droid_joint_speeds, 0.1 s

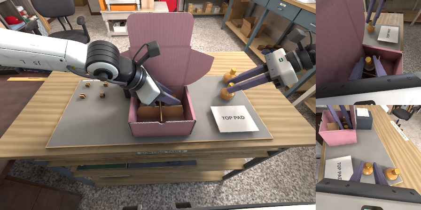R joints 36 59 -15 93 -82 87 -50, 508 -306 74, 27 63 -73, 92 -39 0, 36. L joints 108 28 -111 113 -96 31 23, 455 -73 77, 25 -63 -73, -93 -38 0, 35. Torso joints 279. Base. Head -3 50. Camera 147 -4 414, 64 -4 -77, -6 -100 0

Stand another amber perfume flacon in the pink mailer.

[0.00, 0.00, 0.00, 0.00, 0.00, 0.00, 0.00, 0.91, 0.00, 0.00, 0.00, 0.00, 0.00, 0.00, 0.00, 0.73, 0.000, 0.000, 0.000, 0.00, 0.00, 0.00]
